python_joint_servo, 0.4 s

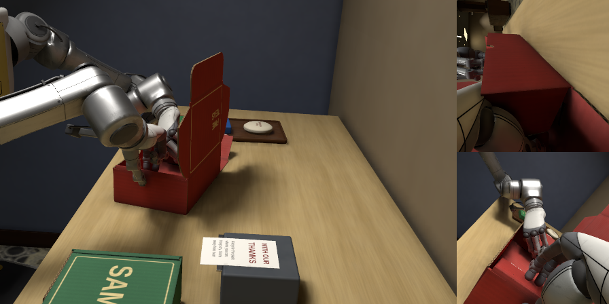R joints 59 55 -44 101 116 -63 -43, 623 -115 73, -1 29 -96, -2 96 29, 32, tips 15 29 133, 26 76 134, 7 78 135, -11 43 69. L joints 39 48 -49 125 29 -49 -27, 651 99 24, 79 1 -61, -1 100 0, 0, tips 17 -41 134, 25 -56 135, 7 -53 134, -11 -46 60. Torso joints 548. Base. Camera 1029 -963 473, -25 90 -35, 96 29 6
right.servo_j([1.033, 0.959, -0.764, 1.758, 2.018, -1.101, -0.754])
right.gripper.move(0.032)
right.move_thumb(0.015, 0.029, 0.133)
right.move_index(0.026, 0.076, 0.134)
right.move_middle(0.007, 0.078, 0.135)
right.move_ring(-0.011, 0.043, 0.069)
left.servo_j([0.686, 0.843, -0.858, 2.175, 0.511, -0.862, -0.471])
left.gripper.move(0.000)
left.move_thumb(0.017, -0.041, 0.134)
left.move_index(0.025, -0.056, 0.135)
left.move_middle(0.007, -0.053, 0.134)
left.move_ring(-0.011, -0.046, 0.060)
torso.move(0.548)
base.move(0.000, 0.000, 0.000)

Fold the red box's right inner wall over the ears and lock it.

right.servo_j([1.153, 0.942, -0.912, 1.790, 1.860, -1.166, -0.606])
right.gripper.move(0.025)
right.move_thumb(0.014, 0.034, 0.133)
right.move_index(0.025, 0.074, 0.135)
right.move_middle(0.007, 0.076, 0.134)
right.move_ring(-0.011, 0.043, 0.068)
left.servo_j([0.669, 0.837, -0.862, 2.167, 0.493, -0.842, -0.480])
left.move_thumb(0.019, -0.082, 0.112)
left.move_index(0.020, -0.036, 0.126)
left.move_middle(0.005, -0.035, 0.123)
